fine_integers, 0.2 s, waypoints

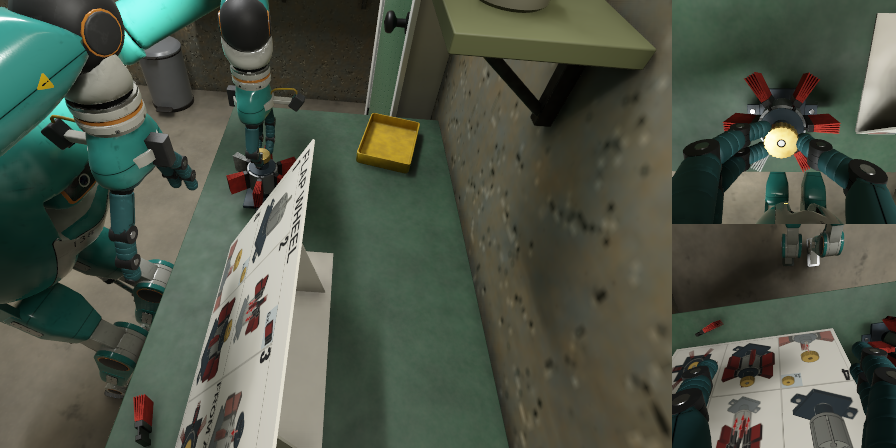R 411 -157 219, 0 0 -100, 0 100 0, 126, tips 0 -75 146, 12 74 147, -12 74 147. L 460 108 116, 1 0 -100, 4 -100 0, 23, tips 0 20 144, 12 -20 146, -12 -21 146. Base. Camera 644 -435 591, -4 64 -77, 99 13 6
41104,-15710,21883,-11,-31401,-15,12610,0,-7487,14559,1151,7362,14675,-1152,7362,14675,46004,10753,11588,31377,701,105,2320,0,1956,14437,1152,-2045,14609,-1152,-2103,14576,0,0,0

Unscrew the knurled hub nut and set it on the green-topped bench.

41043,-15690,21910,-14,-31409,-15,12610,0,-7487,14559,1151,7360,14675,-1152,7360,14675,45871,10936,11688,30397,7878,113,872,0,-775,13034,1152,283,13627,-1151,215,13687,-5,1,0
